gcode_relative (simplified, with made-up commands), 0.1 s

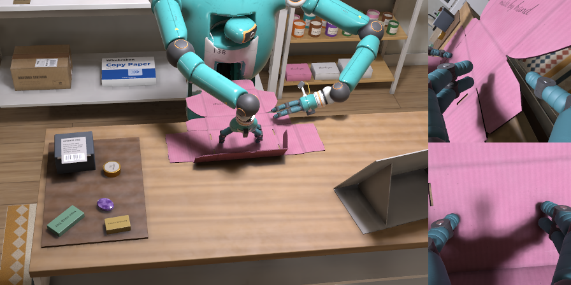R 491 -15 21, -38 3 -92, -2 100 3, 105, tips 0 -62 145, 12 60 147, -12 60 146. L 358 142 12, -4 -92 -40, -68 31 -66, 66, tips 0 42 141, 12 -41 143, -12 -41 143. Base. Camera 1993 -356 1373, -73 12 -67, 13 99 5

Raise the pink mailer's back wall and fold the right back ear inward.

T1 G91 G1 X0.0 Y0.0 Z0.0 A0.0 B0.0 C0.0 S105.8
T2 G91 G1 X1.3 Y-14.9 Z1.2 A0.0 B0.0 C0.0 S66.0
